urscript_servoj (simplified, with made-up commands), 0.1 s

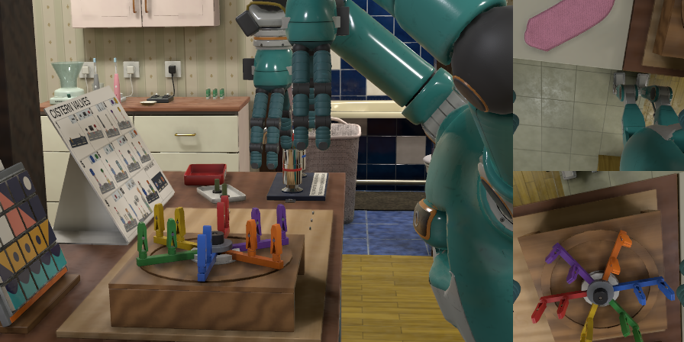R joints 153 42 -86 91 130 -93 3, 394 37 251, 0 -1 -100, 19 98 -1, 126, tips 0 -74 145, 12 73 147, -12 73 147. L joints 169 94 -97 108 -48 116 -35, 344 296 324, 0 0 -100, 0 -100 0, 126, tips 0 75 145, 12 -74 147, -12 -74 147. Torso joints 393. Base. Camera 353 1223 466, 6 -98 -20, -100 -6 -2
right: servoj([2.6698, 0.7257, -1.4991, 1.5881, 2.2611, -1.6152, 0.0482])
right: rq_move(0)
right: set_thumb([0.000, -0.074, 0.145])
right: set_index([0.012, 0.073, 0.147])
right: set_middle([-0.012, 0.073, 0.147])
left: servoj([2.9469, 1.6403, -1.6991, 1.8871, -0.8399, 2.0217, -0.6151])
left: rq_move(0)
left: set_thumb([0.000, 0.075, 0.145])
left: set_index([0.012, -0.074, 0.147])
left: set_middle([-0.012, -0.074, 0.147])
set_torso([0.393])
set_base([0.000, 0.000, 0.0000])

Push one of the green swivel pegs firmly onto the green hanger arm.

right: servoj([2.6614, 0.7148, -1.5004, 1.5524, 2.2518, -1.6280, 0.0262])
right: rq_move(40)
right: set_thumb([0.000, -0.062, 0.145])
right: set_index([0.012, 0.061, 0.147])
right: set_middle([-0.012, 0.061, 0.147])
